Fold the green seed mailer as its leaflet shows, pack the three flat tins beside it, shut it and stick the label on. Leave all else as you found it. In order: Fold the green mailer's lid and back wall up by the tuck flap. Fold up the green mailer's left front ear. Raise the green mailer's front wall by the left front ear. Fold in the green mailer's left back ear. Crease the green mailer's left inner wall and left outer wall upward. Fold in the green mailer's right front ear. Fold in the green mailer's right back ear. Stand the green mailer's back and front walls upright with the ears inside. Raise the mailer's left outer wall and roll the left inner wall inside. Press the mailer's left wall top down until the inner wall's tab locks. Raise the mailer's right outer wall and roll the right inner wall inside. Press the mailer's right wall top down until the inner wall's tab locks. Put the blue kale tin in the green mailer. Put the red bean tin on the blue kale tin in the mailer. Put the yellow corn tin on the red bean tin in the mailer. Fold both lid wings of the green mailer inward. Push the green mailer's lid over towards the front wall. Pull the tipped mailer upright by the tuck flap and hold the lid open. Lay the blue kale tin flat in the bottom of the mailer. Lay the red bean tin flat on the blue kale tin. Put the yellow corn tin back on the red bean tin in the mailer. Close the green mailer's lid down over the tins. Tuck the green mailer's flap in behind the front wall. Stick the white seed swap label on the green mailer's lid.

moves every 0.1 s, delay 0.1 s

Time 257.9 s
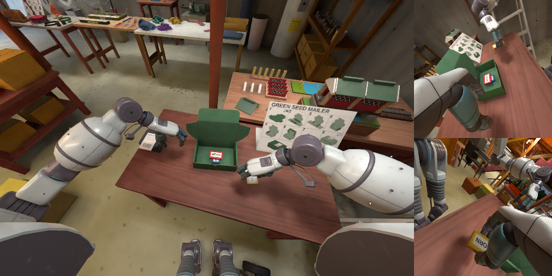C553 R547650312500599510400500501045t521524653i529590655m505590655e660587239 L455643348500600500402500482058t521481654i530403655m506403655e358613264 E500554

R488490514500507500500m501485495e488520510
R490490512501506500500
R492492509501505500500
R494494507501504500500
R496497504
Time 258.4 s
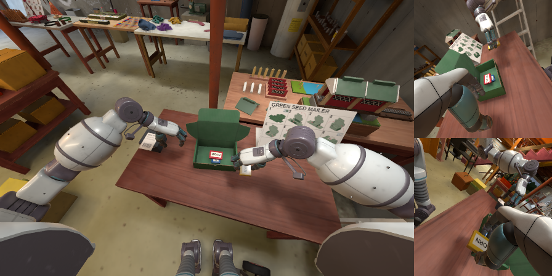C553 R541645319501599510401500513045t521524653i529590655m505590655e655597244 L455643348500600500402500482058t521481654i530403655m506403655e358613264 E500554

hold
hold
R500500500
hold
R499500501
R487503512
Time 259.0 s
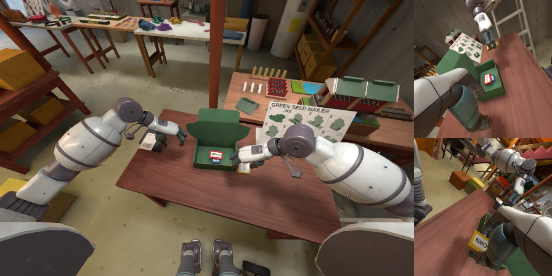C553 R540644320501599511401500515045t521524653i529590655m505590655e654598245 L455643348500600500402500482058t521481654i530403655m506403655e358613265 E500554

R473507526499500500500
R463509536
R461509538
R461509537
R463509536
